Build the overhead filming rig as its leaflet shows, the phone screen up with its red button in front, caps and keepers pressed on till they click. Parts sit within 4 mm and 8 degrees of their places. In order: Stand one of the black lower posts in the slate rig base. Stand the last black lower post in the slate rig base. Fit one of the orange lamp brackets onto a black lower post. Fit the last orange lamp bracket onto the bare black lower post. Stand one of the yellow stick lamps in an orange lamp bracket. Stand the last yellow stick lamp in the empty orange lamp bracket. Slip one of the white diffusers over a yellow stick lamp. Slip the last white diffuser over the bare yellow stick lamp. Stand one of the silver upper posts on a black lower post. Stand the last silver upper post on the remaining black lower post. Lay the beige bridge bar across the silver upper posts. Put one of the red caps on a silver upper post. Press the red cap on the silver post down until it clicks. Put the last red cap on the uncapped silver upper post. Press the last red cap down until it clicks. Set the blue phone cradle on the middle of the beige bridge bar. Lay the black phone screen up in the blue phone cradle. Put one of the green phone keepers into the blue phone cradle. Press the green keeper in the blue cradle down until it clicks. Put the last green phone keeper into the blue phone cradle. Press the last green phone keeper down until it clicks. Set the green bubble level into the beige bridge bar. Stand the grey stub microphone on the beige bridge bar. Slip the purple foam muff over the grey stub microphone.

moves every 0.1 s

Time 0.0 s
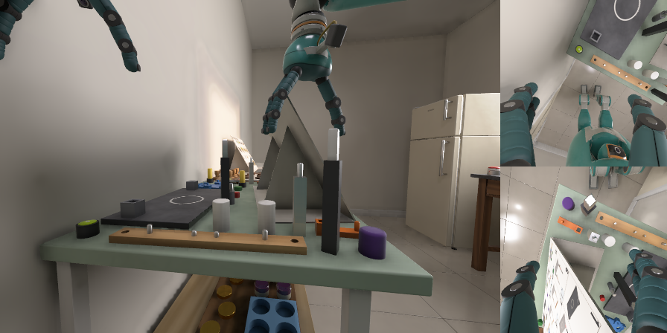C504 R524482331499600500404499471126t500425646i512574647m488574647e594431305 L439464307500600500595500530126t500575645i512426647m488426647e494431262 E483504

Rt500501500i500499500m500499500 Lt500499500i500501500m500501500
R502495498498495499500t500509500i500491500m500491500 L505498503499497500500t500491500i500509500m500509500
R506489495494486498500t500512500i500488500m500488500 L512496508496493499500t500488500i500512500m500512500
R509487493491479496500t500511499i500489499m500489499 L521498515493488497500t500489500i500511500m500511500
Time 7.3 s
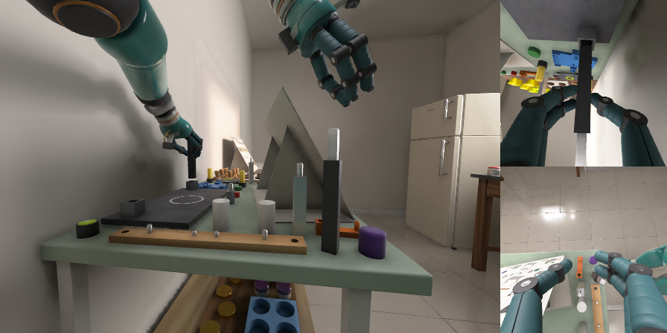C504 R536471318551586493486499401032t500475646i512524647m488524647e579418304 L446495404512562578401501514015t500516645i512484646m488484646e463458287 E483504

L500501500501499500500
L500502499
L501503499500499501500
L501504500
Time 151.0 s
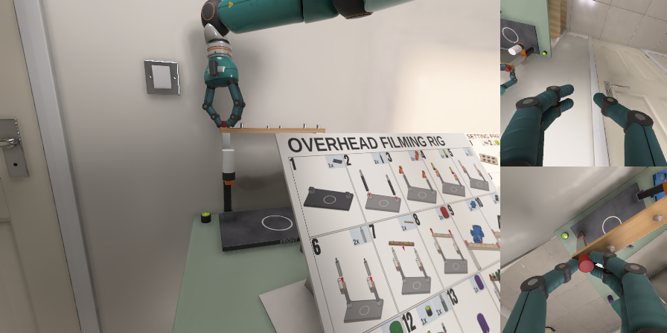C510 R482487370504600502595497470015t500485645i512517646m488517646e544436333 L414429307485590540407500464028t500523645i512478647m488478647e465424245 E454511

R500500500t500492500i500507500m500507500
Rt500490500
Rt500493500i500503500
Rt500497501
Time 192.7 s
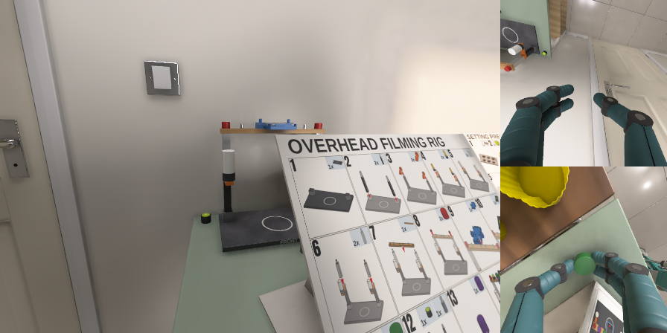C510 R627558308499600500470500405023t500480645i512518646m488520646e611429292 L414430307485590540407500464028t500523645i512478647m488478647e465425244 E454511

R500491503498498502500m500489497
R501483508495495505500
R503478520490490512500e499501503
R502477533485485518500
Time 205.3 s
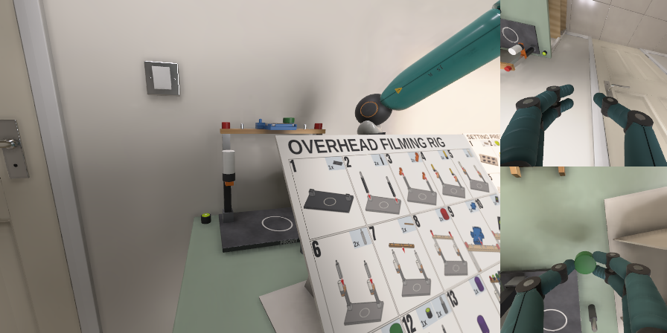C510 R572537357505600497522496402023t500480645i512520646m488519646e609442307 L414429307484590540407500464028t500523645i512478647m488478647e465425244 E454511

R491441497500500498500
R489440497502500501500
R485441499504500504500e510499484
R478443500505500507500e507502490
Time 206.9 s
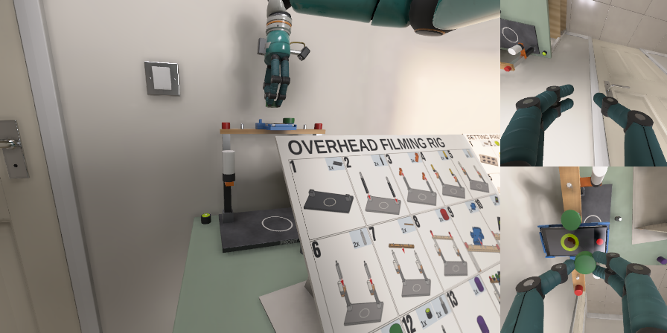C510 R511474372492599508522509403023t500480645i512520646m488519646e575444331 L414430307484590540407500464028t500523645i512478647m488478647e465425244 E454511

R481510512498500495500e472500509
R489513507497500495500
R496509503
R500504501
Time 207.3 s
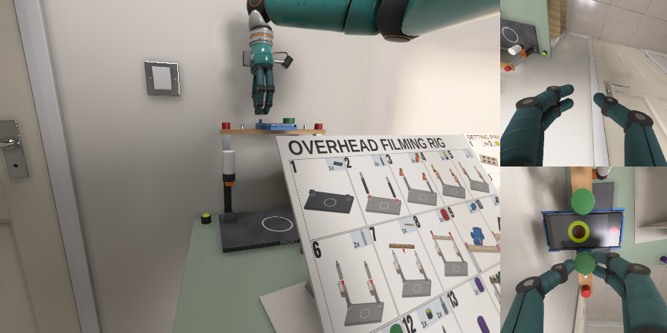C510 R505478375498600505522505403023t500480645i512520646m488519646e565445334 L414430307485590540407500464028t500523645i512478647m488478647e465425244 E454511

hold
hold
hold
R500501500501500500500
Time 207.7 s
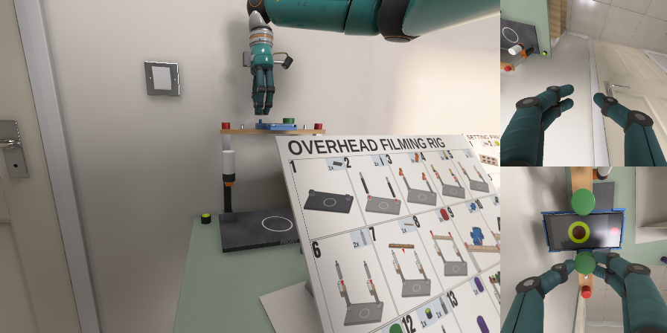C510 R505479375498600505522505403023t500480645i512520646m488519646e566445334 L414430307485590540407500464028t500523645i512478647m488478647e465425244 E454511

R500503499502500499500
R501503499502500499500
R501503500502500500500
R500504500
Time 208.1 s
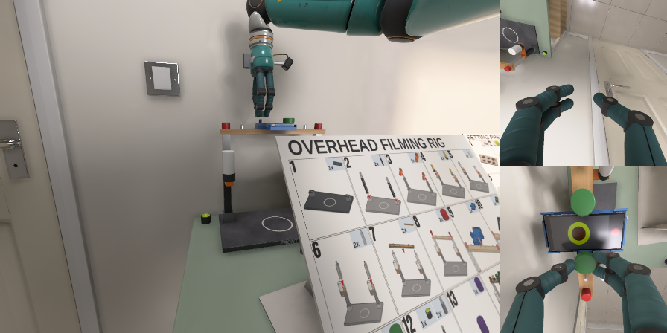C510 R505480375499600508522508403023t500480645i512520646m488519646e567445334 L414430307485590540407500464028t500523645i512478647m488478647e465425244 E454511

R500505500
R500505500
R500505500
R500506500
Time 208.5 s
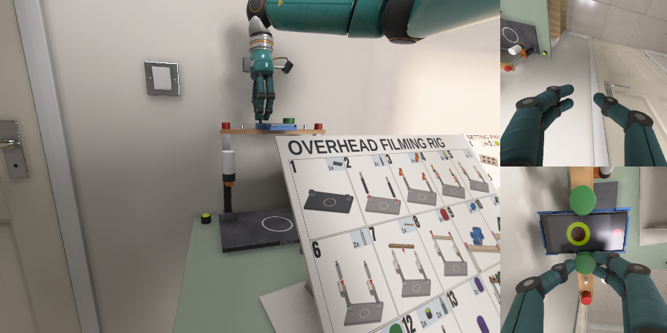C510 R505482375499600508522508403023t500480645i512520646m488519646e568446334 L414430307485590540407500464028t500523645i512478647m488478647e465425244 E454511

R500505500
R500503500
hold
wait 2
Rt500506498i500495499m500496499
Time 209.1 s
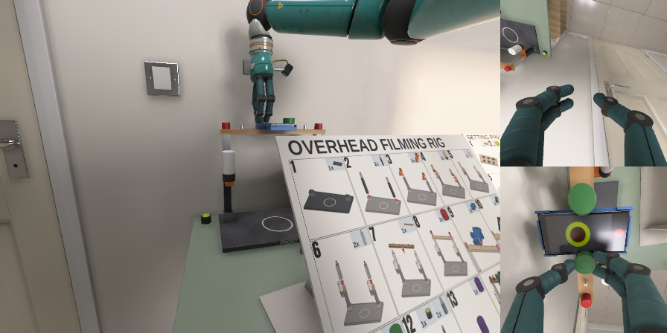C510 R505483375499600508522508403023t500480645i512520646m488519646e568446334 L414430307485590540407500464028t500523645i512478647m488478647e465425244 E454511

Rt500501500i500499500m500499500
Rt500499500i500502500m500501500
Rt500498500i500503500m500503500
Rt500497500i500504500m500504500
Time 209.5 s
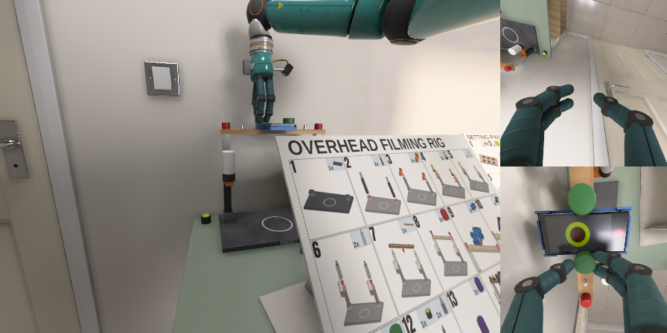C510 R505483375499600508522508403028t500477645i512523646m488522646e568446334 L414430307485590540407500464028t500523645i512478647m488478647e465425244 E454511

Rt500493500i500506500m500507500
hold
Ri500503500
hold
hold
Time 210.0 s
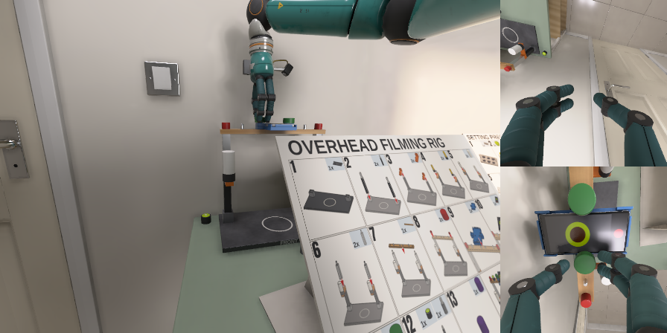C510 R505483375499600508522508403040t500471645i512528646m488528646e568446334 L414430307485590540407500464028t500523645i512478647m488478647e465425244 E454511

R500499500
hold
R500499500
R500499500
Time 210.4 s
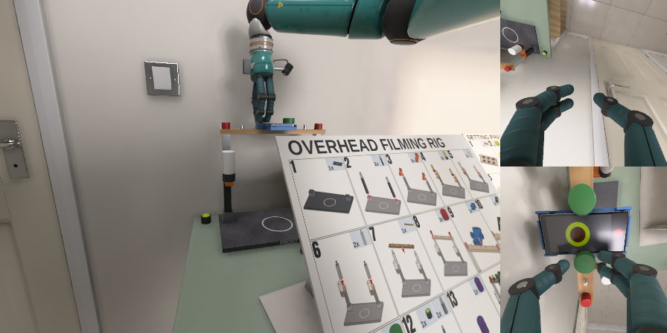C510 R505483375499600508522508403040t500471645i512528646m488528646e568446334 L414430307485590540407500464028t500523645i512478647m488478647e465425244 E454511

R500495500
R500488498
R502487491
R505493481
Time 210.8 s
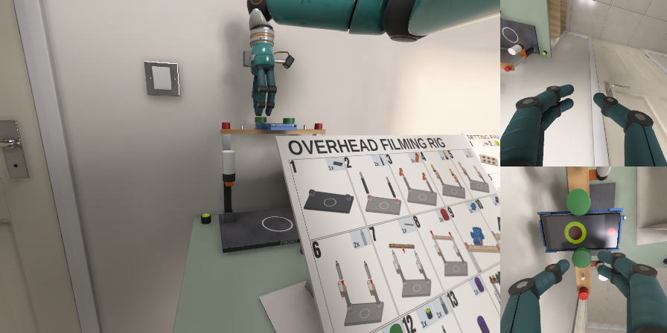C510 R506479372499600508522508403040t500471645i512528646m488528646e568445334 L414430307485590540407500464028t500523645i512478647m488478647e465425244 E454511

R506500479
R504504484
R501506492
R500506497
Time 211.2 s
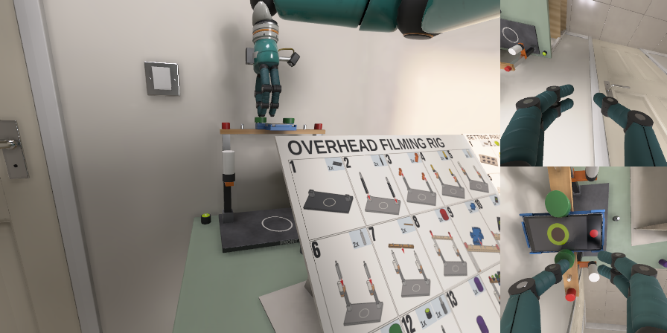C510 R507480367499600508522508403040t500471645i512528646m488528646e573445332 L414430307485590540407500464028t500523645i512478647m488478647e465425244 E454511

R500506500
R500506500
R500508500
R500509501t500499501
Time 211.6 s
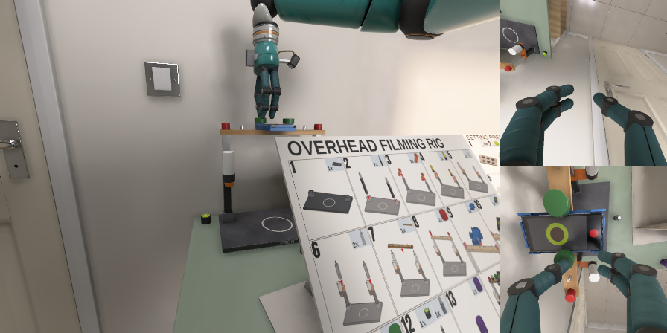C510 R507481367498600510522510403040t500471645i512528646m488528646e573445332 L414430307485590540407500464028t500523645i512478647m488478647e465425245 E454511

R500510501
hold
hold
R500495501499500499500i500501500m500501500
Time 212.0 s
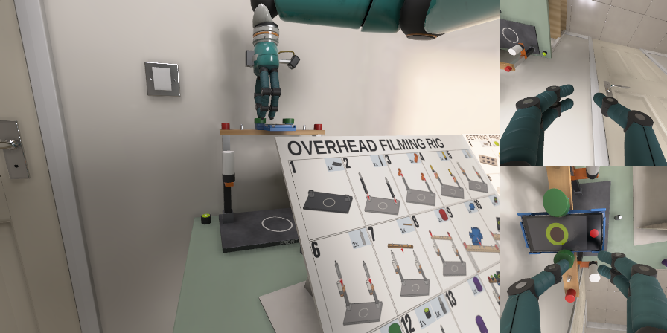C510 R507481367498599510522510403041t500470645i512528646m488528646e574445332 L414430307485590540407500464028t500523645i512478647m488478647e465425245 E454511

R496484500500500500500t500499502
R483479499
R470485496500498500500t500500499
R457496494501494497500t500500499
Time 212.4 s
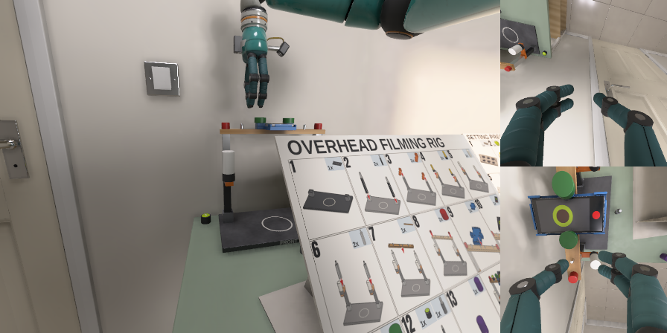C510 R498475366498599511524511404042t500470646i512529646m488529646e566444334 L414430307484590540407500464028t500523645i512478647m488478647e465425244 E454511

R449507492501490494500
R446520492501485490500e443498504
R449530493502482487500e442499500
R456538497502481487500e447507498
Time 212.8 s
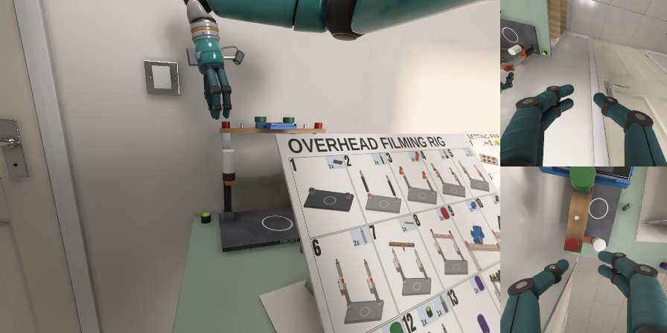C510 R476484362511598513547507412042t500470645i512529646m488529646e543443336 L414429307485590540407500464028t500523645i512478647m488478647e465424245 E454511

R463546501502482488500
R471552506502483490500
R477556509502484492500
R483556512503486494500
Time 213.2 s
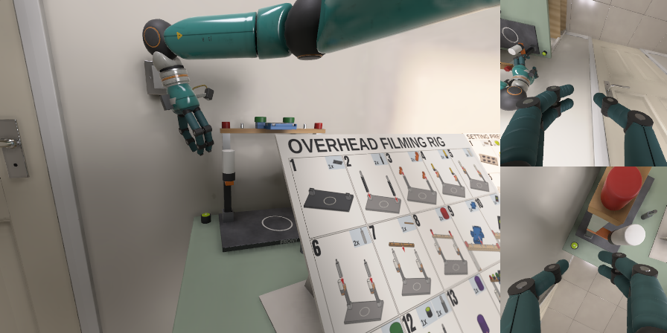C510 R464506366522596520567500426042t500470645i512529646m488529646e525452334 L414429307484590540407500464028t500523645i512478647m488478647e465425244 E454511

R487557514504487494500
R492556515505489495500
R496555515504490496500
R501549515503491497500
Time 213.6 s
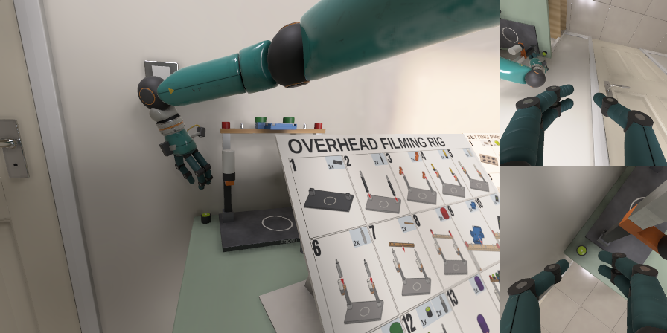C510 R461530372525592529578498438042t500470645i512529646m488529646e518464333 L414429307485590540407500464028t500523645i512478647m488478647e465425244 E454511

R504544513503493497500
R505537511503494498500
R504531508501495499500
R504524506501497500500
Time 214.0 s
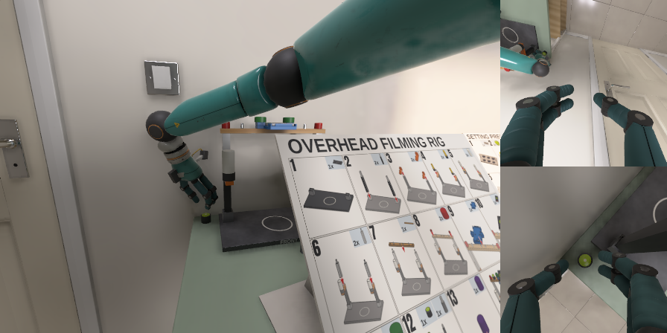C510 R463545377525591533583498444042t500470645i512529646m488529646e516473333 L414429307485590540407500464028t500523645i512478647m488478647e465425244 E454511

R503519504501498500500
R501511501
hold
R499499500500500500500
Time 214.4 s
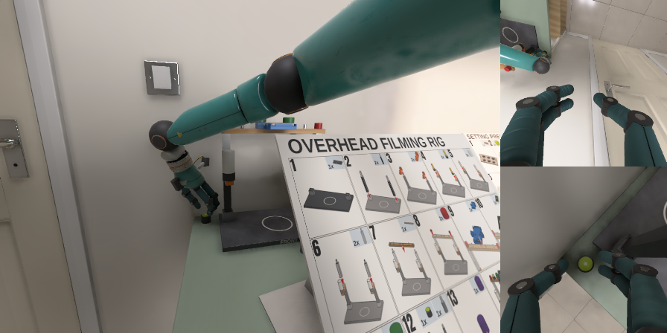C510 R464549378525591535584498445042t500470645i512529646m488529646e516475332 L414429307485590540407500464028t500523645i512478647m488478647e465425244 E454511

R500500500
R500501499
R500508499
R500515499
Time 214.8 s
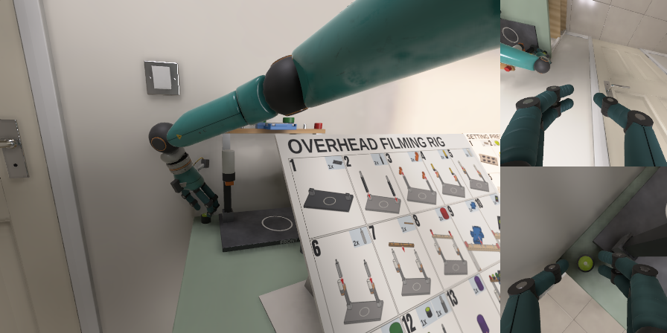C510 R463551377525591534584498445042t500470645i512529646m488529646e516476332 L414429307485590540407500464028t500523645i512478647m488478647e465425244 E454511

R501517499
R501514499
R500508499
hold
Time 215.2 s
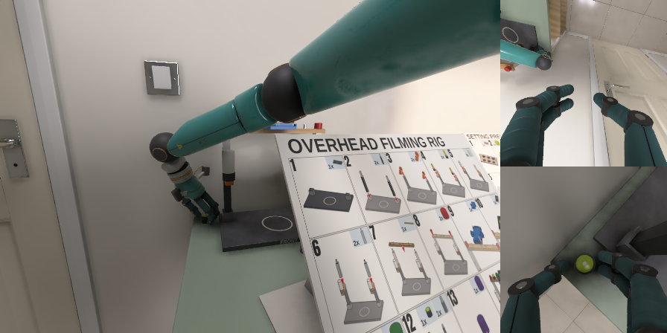C510 R464556377525591534584498445042t500470645i512529646m488529646e515479331 L414429307485590540407500464028t500523645i512478647m488478647e465425244 E454511

hold
Rt500508500i500492500m500492500
Rt500501500i500499500m500500501
Rt500505499i500496500m500496500
Rt500510497i500492498m500492498
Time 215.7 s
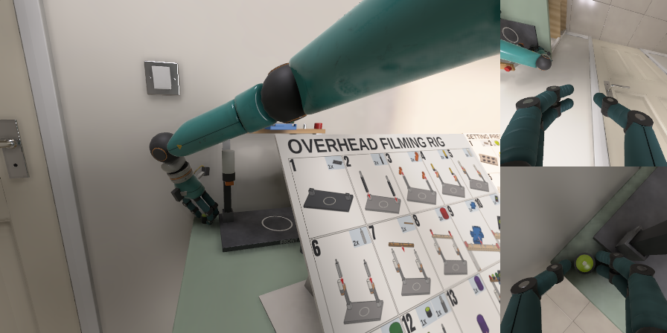C510 R464556377525591534584498445036t500473645i512526647m488526647e515479331 L414429307485590540407500464028t500523645i512478647m488478647e465425244 E454511

Rt500514496i500489497m500489497
Rt500511497i500491498m500490498
Rm500495499
Rt500505499i500494499m500497500
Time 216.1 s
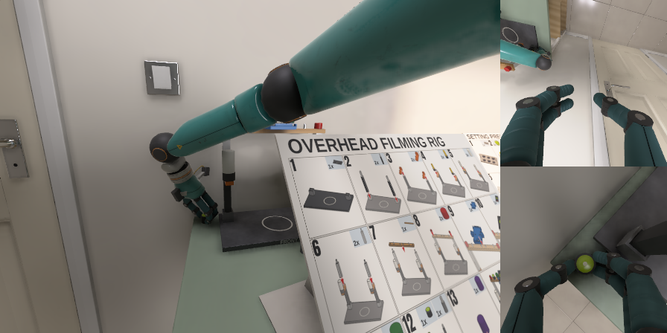C510 R464556377525591534584498445023t500481644i512521646m488520645e515479331 L414429307485590540407500464028t500523645i512478647m488478647e465425244 E454511

R500494500499500499500
R499483498499501499500i500493499m500496500
R498470495500504499500t500506498m500496499
R497461490501507498500
